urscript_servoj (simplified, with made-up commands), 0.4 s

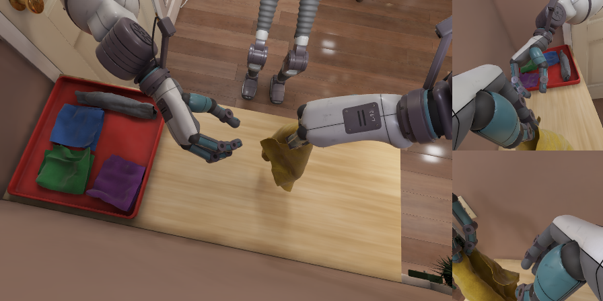R joints 109 63 -79 101 117 -33 34, 790 -177 275, -10 84 -53, 99 11 -1, 26, tips 22 35 153, 30 81 155, 6 82 155. L joints 132 27 -91 76 125 -68 -23, 789 -42 343, -21 -6 -98, -29 96 1, 0, tips 18 -49 153, 31 -58 153, 3 -62 155. Torso joints 400. Base. Camera 980 -177 765, -29 -1 -96, -14 99 3
right: servoj([1.9102, 1.1049, -1.3825, 1.7559, 2.0437, -0.5681, 0.5998])
right: rq_move(199)
right: set_thumb([0.022, 0.035, 0.153])
right: set_index([0.030, 0.081, 0.155])
right: set_middle([0.006, 0.082, 0.155])
left: servoj([2.3113, 0.4732, -1.5874, 1.3319, 2.1822, -1.1842, -0.4013])
left: rq_move(255)
left: set_thumb([0.018, -0.049, 0.153])
left: set_index([0.031, -0.058, 0.153])
left: set_middle([0.003, -0.062, 0.155])
set_torso([0.400])
set_base([0.000, 0.000, 0.0000])

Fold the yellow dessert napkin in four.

right: servoj([1.8894, 1.1011, -1.3752, 1.7780, 2.0145, -0.5102, 0.5651])
right: rq_move(187)
right: set_thumb([0.022, 0.032, 0.153])
right: set_index([0.030, 0.085, 0.155])
right: set_middle([0.006, 0.085, 0.155])
left: servoj([2.3110, 0.4732, -1.5870, 1.3314, 2.1826, -1.1848, -0.4030])
left: set_thumb([0.026, -0.086, 0.137])
left: set_index([0.028, -0.037, 0.143])
left: set_middle([0.007, -0.049, 0.148])
